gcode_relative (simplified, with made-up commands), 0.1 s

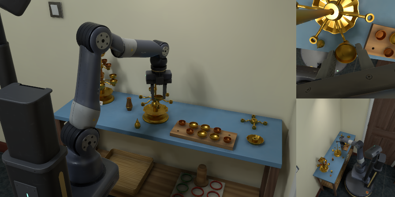R 445 -171 157, 0 0 -100, 43 -90 0, 41. Base. Camera -704 -574 774, 83 33 -46, 36 -93 -1

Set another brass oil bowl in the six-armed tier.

G91 G1 X-0.5 Y-0.4 Z-5.3 A0.0 B0.0 C0.0 S30.7
